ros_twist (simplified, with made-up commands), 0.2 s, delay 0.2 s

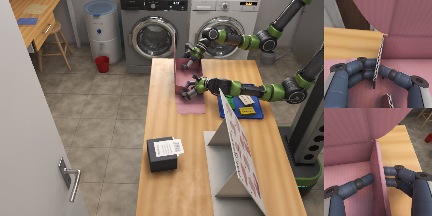R 735 -78 33, 67 -6 -74, -2 -100 7, 12, tips 0 -14 127, 12 14 129, -12 15 128. L 738 151 23, 87 -4 -49, -5 -100 1, 0, tips 0 7 128, 12 -7 131, -12 -8 130. Base. Camera 794 1317 1025, 3 -72 -69, -100 -4 0

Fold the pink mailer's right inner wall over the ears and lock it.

right_twist: {linear: {x: -0.003, y: -0.001, z: -0.053}, angular: {x: 0.00, y: 0.00, z: 0.00}}
right_gripper: {position: 0.000}
right_thumb: {thumb_x: 0.000, thumb_y: 0.000, thumb_z: 0.000}
right_index: {index_x: 0.000, index_y: 0.000, index_z: 0.000}
right_middle: {middle_x: 0.000, middle_y: 0.000, middle_z: 0.000}
left_twist: {linear: {x: 0.000, y: 0.000, z: 0.000}, angular: {x: 0.00, y: 0.00, z: 0.00}}
left_gripper: {position: 0.000}
left_thumb: {thumb_x: 0.000, thumb_y: 0.000, thumb_z: 0.000}
left_index: {index_x: 0.000, index_y: 0.000, index_z: 0.000}
left_middle: {middle_x: 0.000, middle_y: 0.000, middle_z: 0.000}
cmd_vel: {linear: {x: 0.000, y: 0.000}, angular: {z: 0.00}}
